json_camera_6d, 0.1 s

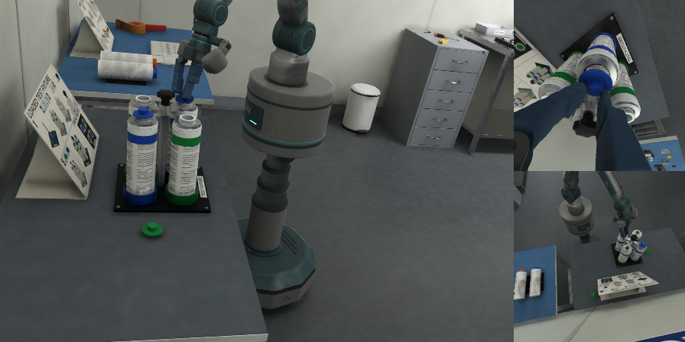R -212 -227 1443, -32 93 20, 79 38 -48, 23. Base. Camera 1584, 15 -87 -48
{"arm": {"position": [-0.212, -0.227, 1.443], "rotation": [0.519, 0.000, 0.855, 0.791, 0.379, -0.480], "gripper": 0.023}, "base": [0.000, 0.000, 0.000]}

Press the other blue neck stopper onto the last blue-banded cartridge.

{"arm": {"position": [-0.210, -0.226, 1.448], "rotation": [0.481, 0.095, 0.871, 0.792, 0.378, -0.479], "gripper": 0.000}, "base": [0.000, 0.000, 0.000]}
